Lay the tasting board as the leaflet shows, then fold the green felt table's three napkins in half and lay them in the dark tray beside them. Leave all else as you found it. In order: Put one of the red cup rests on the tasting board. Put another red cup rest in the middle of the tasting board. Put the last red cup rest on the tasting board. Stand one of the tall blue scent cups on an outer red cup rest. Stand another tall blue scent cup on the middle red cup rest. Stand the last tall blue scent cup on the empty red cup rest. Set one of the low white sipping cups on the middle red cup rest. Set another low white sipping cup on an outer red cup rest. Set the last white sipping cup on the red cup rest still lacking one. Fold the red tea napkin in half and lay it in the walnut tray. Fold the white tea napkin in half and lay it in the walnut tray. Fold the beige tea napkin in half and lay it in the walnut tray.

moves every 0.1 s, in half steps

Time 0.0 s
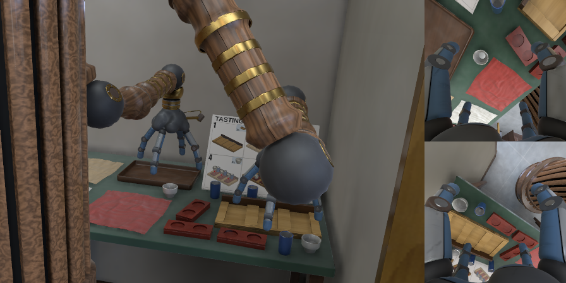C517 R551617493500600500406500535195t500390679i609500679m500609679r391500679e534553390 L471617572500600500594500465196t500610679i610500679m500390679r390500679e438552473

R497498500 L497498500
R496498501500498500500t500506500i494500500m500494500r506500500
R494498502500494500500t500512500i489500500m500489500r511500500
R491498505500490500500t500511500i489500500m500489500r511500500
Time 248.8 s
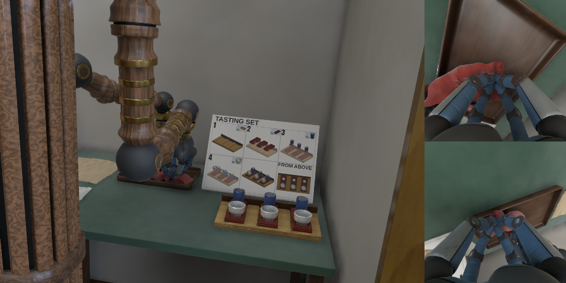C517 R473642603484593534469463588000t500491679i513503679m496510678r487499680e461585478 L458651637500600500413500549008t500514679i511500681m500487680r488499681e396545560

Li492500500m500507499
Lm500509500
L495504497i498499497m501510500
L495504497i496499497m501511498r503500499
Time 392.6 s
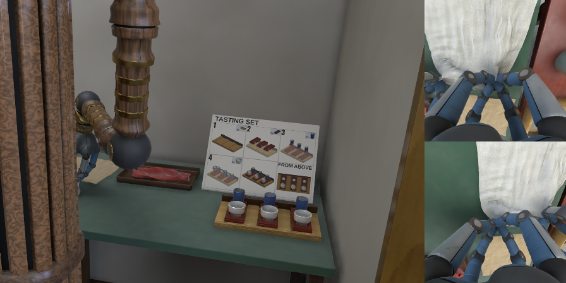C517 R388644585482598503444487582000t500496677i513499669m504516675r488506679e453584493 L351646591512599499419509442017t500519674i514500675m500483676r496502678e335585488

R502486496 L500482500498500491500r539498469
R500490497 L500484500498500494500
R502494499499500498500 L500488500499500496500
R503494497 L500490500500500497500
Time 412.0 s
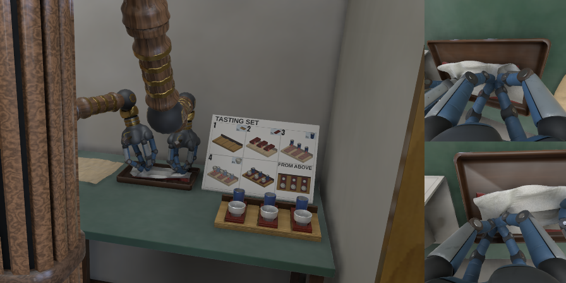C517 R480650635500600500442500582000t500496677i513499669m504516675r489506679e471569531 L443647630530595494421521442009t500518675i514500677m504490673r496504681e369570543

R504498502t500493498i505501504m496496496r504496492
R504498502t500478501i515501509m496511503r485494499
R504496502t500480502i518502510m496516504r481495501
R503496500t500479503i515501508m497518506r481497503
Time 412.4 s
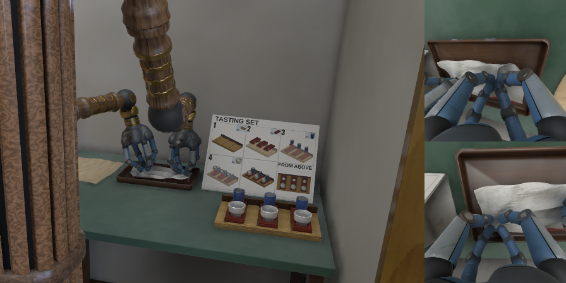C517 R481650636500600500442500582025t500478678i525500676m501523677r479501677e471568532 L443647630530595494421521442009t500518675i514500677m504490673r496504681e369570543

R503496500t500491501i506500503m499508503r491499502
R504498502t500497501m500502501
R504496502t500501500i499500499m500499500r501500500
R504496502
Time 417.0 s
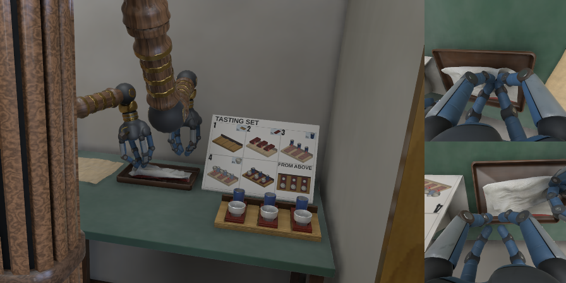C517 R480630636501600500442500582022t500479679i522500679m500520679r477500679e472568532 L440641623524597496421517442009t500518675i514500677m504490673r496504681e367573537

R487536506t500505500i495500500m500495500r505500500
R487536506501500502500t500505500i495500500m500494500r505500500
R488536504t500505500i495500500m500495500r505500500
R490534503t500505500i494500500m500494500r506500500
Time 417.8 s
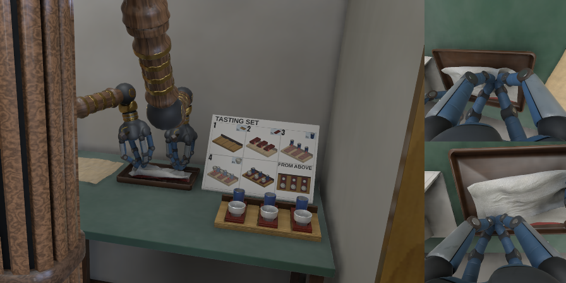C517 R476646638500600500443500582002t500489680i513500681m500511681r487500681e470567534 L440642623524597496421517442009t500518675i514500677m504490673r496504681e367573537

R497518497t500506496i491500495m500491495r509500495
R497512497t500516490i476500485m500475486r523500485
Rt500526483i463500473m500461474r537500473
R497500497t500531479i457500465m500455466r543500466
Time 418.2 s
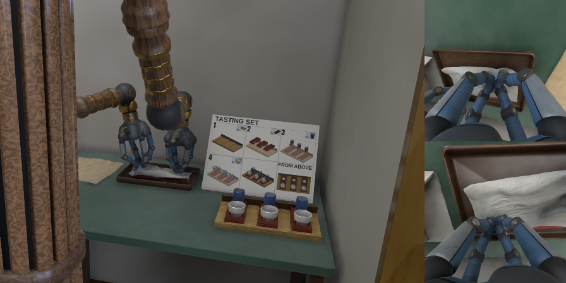C517 R476650638500600500443500582000t500491679i511500680m500508681r489500680e470567534 L440641623524597496421517442009t500518675i514500677m504490673r496504681e367573537

Rt500530479
hold
R499498498
L498500501
L498500507
L500502513500500497500
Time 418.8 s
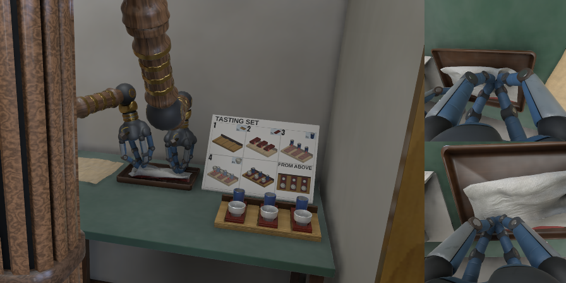C517 R476650638500600500443500582000t500492679i510500680m500507681r489500680e470567534 L440642624524597496421517442009t500518675i514500677m504490673r496504681e367573538

L499504518501500494500
L500506523
L500508526499502496500
L499512524
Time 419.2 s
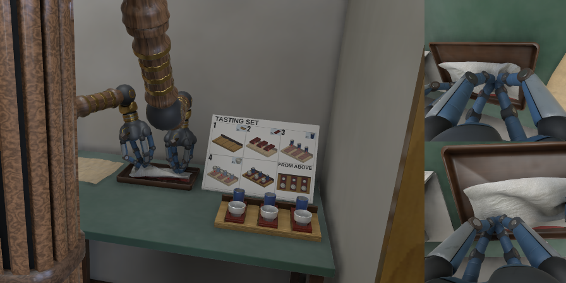C517 R476650638500600500443500582000t500492679i510500680m500507681r489500680e470567534 L440644629527596495421520442009t500518675i514500677m504490673r496504681e368571542

L498514522500500497500
L499514518
L497514512
L498510510
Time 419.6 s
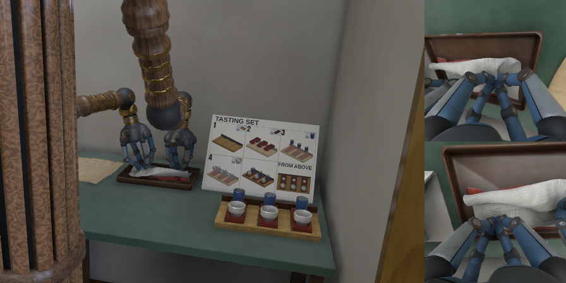C517 R476650638500600500443500582000t500492679i510500680m500507681r489500680e470567534 L440647633528596495421520442009t500518675i514500677m504490673r496504681e370568546

L498506507
L498502501
hold
hold
hold
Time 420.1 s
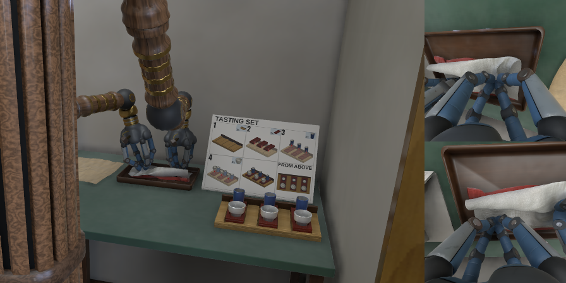C517 R476650638500600500443500582000t500492679i510500680m500507681r489500680e470567534 L440648634528596495421521442009t500518675i514500677m504490673r496504681e370568547

hold
L499502498
L499504498
L499504498
L499502498
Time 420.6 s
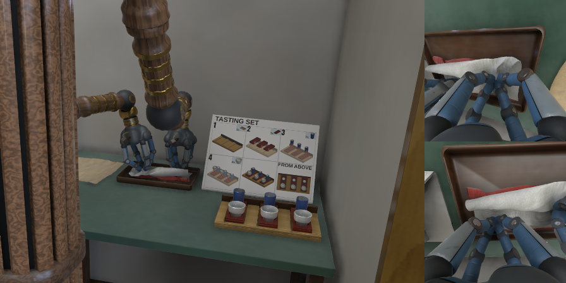C517 R476650638500600500443500582000t500492679i510500680m500507681r489500680e470567534 L441649634528596495421520442009t500518675i514500677m504490673r496504681e370568547

hold
L497500497
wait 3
L499502498
R503500500
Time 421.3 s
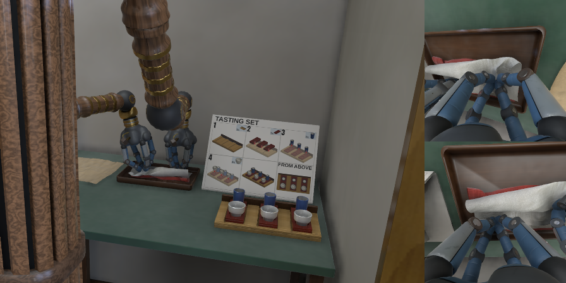C517 R476650638500600500443500582000t500492679i510500680m500507681r489500680e470567534 L440650634528596495421521442009t500518675i514500677m504490673r496504681e370568547

R507500499 L499502498
R510500500 L497504497
R511500501
R514500502
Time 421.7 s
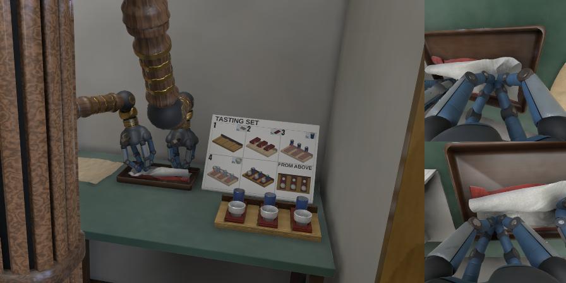C517 R478650638500600500443500582000t500492679i510500680m500507681r489500680e471567535 L440650635529596495421521442009t500518675i514500677m504490673r496504681e370568547

R514502502 L499504496
R513502500
R511500501
R513502500 L497504497
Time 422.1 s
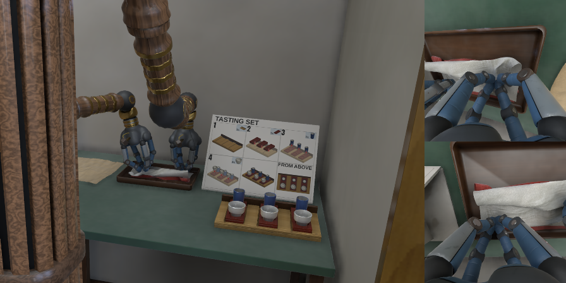C517 R481651639500600500443500582000t500492679i511500680m500507681r489500680e472566536 L440650635529596495421521442009t500518675i514500677m504490673r496504681e370568547

R513500500
R511500501
R508502501
hold
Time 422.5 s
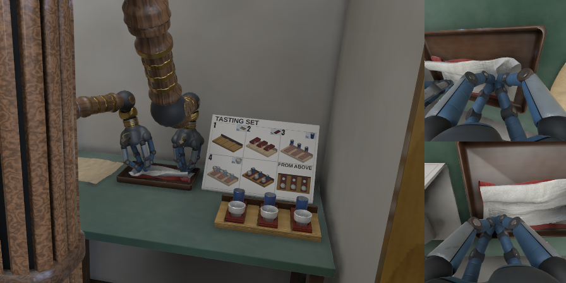C517 R484651640500600500443500582000t500492679i511500680m500507681r489500680e473565537 L440650635529596495421521442009t500518675i514500677m504490673r496504681e370568547

hold
hold
L499498498501500502500
L500496497501500504500
L500492497502500506500
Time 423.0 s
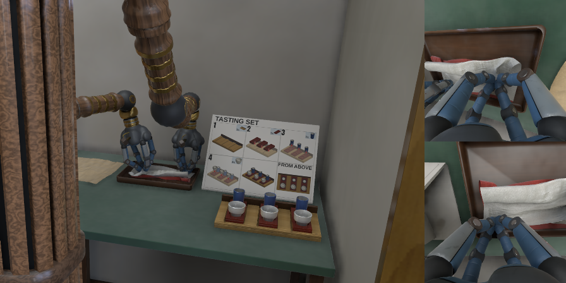C517 R484651640500600500443500582000t500492679i511500680m500507681r489500680e473565536 L440650635527596496421520442009t500518675i514500677m504490673r496504681e370567547

L502484499501500507500
L501478502502500509500
L501474504502500512500
L501480504502500512500
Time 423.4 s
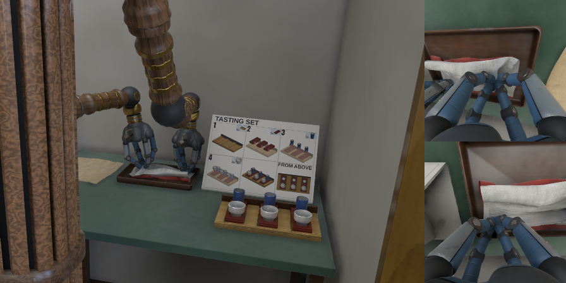C517 R484651640500600500443500582000t500492679i511500680m500507681r489500680e473565536 L441646635521598497420515442009t500518675i514500677m504490673r496504681e372566548

L498486507502500512500
L496492508502500512500
L498496510502500512500
L498504504503500513500
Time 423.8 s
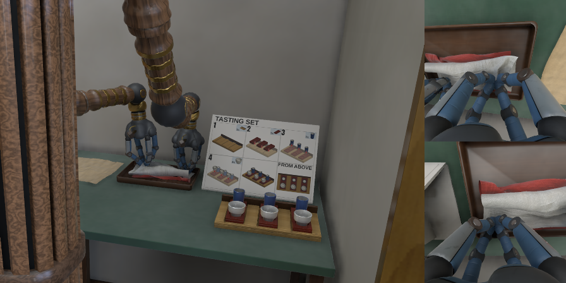C517 R484651640500600500443500582000t500492679i511500680m500507681r489500680e473565536 L441644637513599498419509443009t500518675i514500677m504490673r496504681e375563551

L499510498503500513500
L502514493502500509500
L503516488501500504500
L503516485
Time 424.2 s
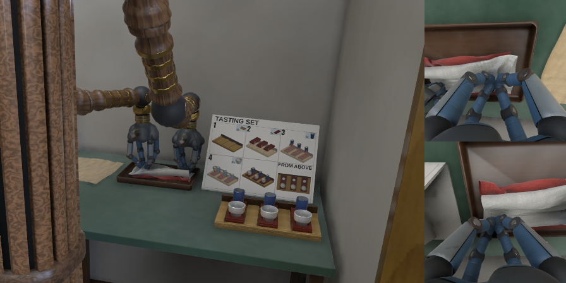C517 R484651640500600500443500582000t500492679i511500680m500507681r489500680e473565536 L441648637506600499418504443009t500518675i514500677m504490673r496504681e377562552

L503512485
L503508488
L501504492
L501502494
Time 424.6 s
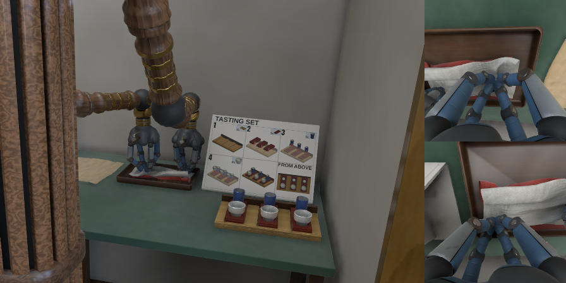C517 R484651640500600500443500582000t500492679i511500680m500507681r489500680e473565536 L442650634506600499418504443009t500518675i514500677m504490673r496504681e377563551

hold
hold
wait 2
L499500498501500502500
L497500500t500489493i477500483m496516488r531496478
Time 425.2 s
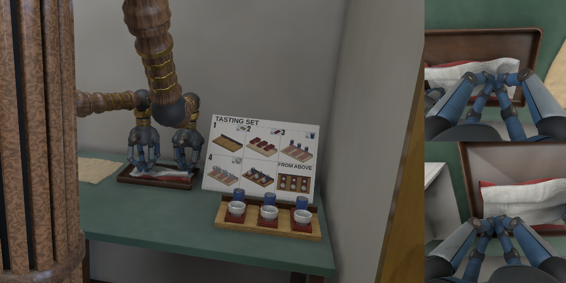C517 R484651640500600500443500582000t500492679i511500680m500507681r489500680e473565536 L442650634505600499418504443009t500518675i514500677m504490673r496504681e378563551

L497502500t500505500i501500496m496493500r500496494
L496502501498500501500t500518504i522500502m496474505r470496498
L497500503500500503500t500521504i527501503m497470506r465496497
Lt500517503i524500504m498474506r465498499
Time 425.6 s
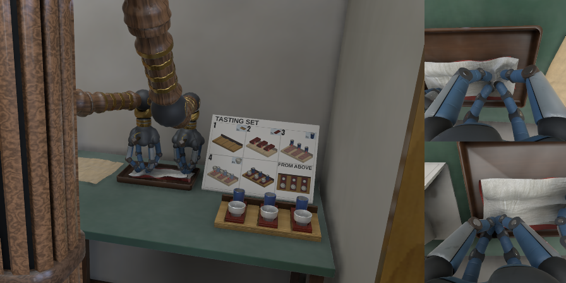C517 R484651640500600500443500582000t500492679i511500680m500507681r489500680e473565536 L441650635503600499418502443043t500533678i529500677m500471677r477500678e378562552

L497498500501500502500t500506501i511500502m500489502r483500500
Li503500501m500498501r495500501
L497498500t500499500i499500500m500502500r499500501
L496498501500500503500t500495498i492500497m500508497r506500498
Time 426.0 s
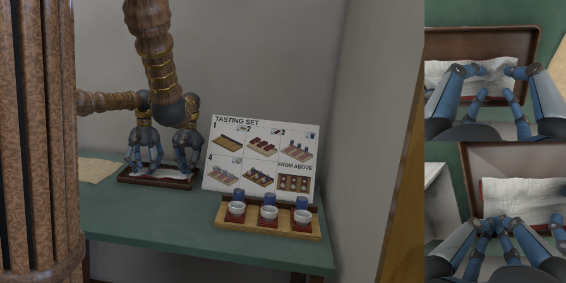C517 R484651640500600500443500582000t500492679i511500680m500507681r489500680e473565536 L441650635503600500418502443060t500540679i540500679m500460679r460500679e378561552

Lt500491497i487500495m500513495r512500496
L497498503501500502500i490500496m500510496r510500496
Lt500497499i496500499m500504499r505500499
L497498503501500502500t500507503i510500504m500491504r492500504
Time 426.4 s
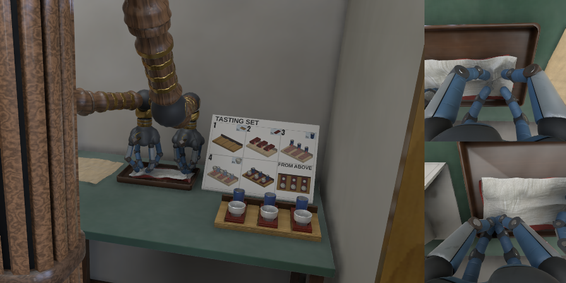C517 R484651640500600500443500582000t500492679i511500680m500507681r489500680e473565536 L441650636501600500418501443041t500531676i528500675m500471675r470500675e379561553

Lt500507503m500490504r491500504
L497498500i508500503
hold
Lt500501500
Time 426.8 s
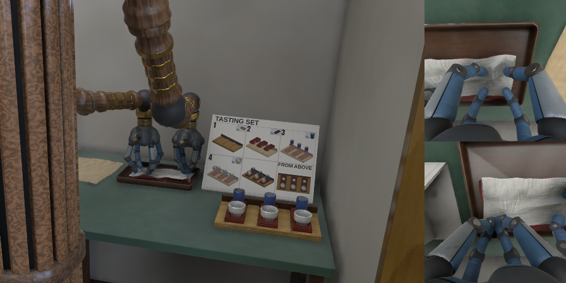C517 R484651640500600500443500582000t500492679i511500680m500507681r489500680e473565536 L440650636500600500418500443058t500539679i538500679m500462679r461500679e379560553

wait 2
L497494500t500494500i495500500m500505500r505500500
L499490498500500503500
L497484497t500494500i495500500m500505500r505500500
L498478494500500500500t500499500i499500500m500501500r502500500
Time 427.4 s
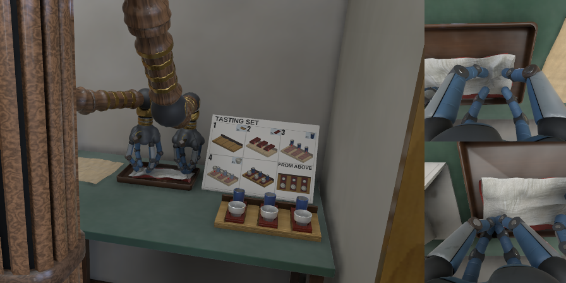C517 R484651640500600500443500582000t500492679i511500680m500507681r489500680e473565536 L440649636499600500418499443047t500533679i534500679m500466679r466500679e379560553

L497476493t500490495i485500494m500514494r514500494
L498474488t500498500i498500500m500502500r502500500
L499482480t500496499i494500498m500506498r506500498
L502494473t500491496i488500494m500512494r512500494
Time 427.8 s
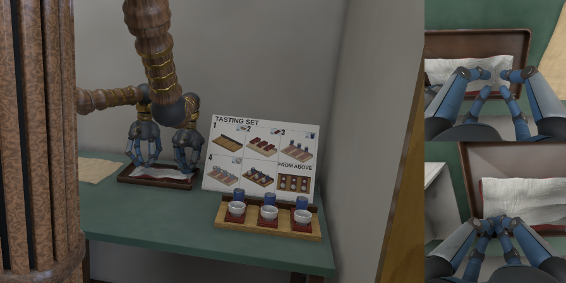C517 R484651640500600500443500582000t500492679i511500680m500507681r489500680e473565536 L440644634500600500418500443037t500528678i528500677m500472677r472500677e378563551

L501508476t500502501i503500502m500497502r497500502
L499516483
L497520490
L498518494t500503501
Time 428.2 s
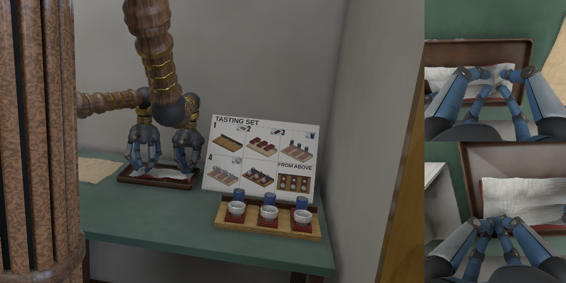C517 R484651640500600500443500582000t500492679i511500680m500507681r489500680e473565536 L441647630499600500418500443040t500530679i529500679m500471679r470500679e377565548

L499514498
L499510498i501500500
L499504498
hold
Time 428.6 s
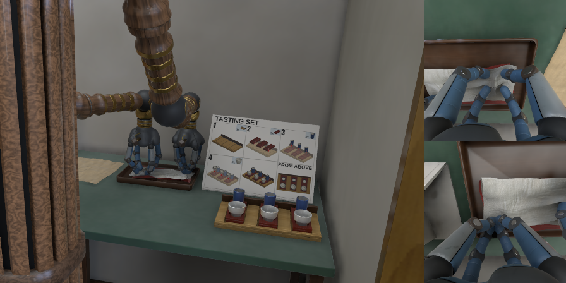C517 R484651640500600500443500582000t500492679i511500680m500507681r489500680e473565536 L441650630499600500418500443042t500531679i530500679m500470679r469500679e377564548

hold
hold
hold
Li502500500
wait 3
Lt500499500i500500501m500502500r502500500
Lt500495500i496500501m500505500r505500500
hold
Lt500495500i495500500m500506500r505500500
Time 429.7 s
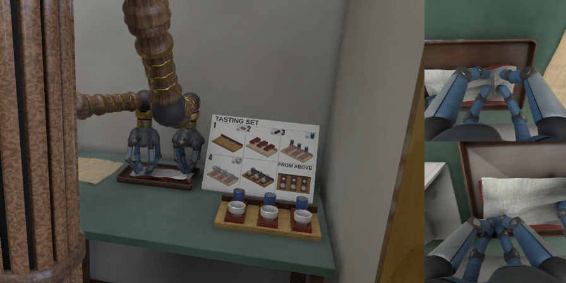C517 R484651640500600500443500582000t500492679i511500680m500507681r489500680e473565536 L441650630500600500418500443034t500527679i528500679m500473679r473500679e377564548

Lt500495500i494500500m500506500r505500500
Lt500495500i494500500m500506500r505500500
Lt500495500i494500500m500506500r506500500
Lt500495500i494500499m500506499r506500499
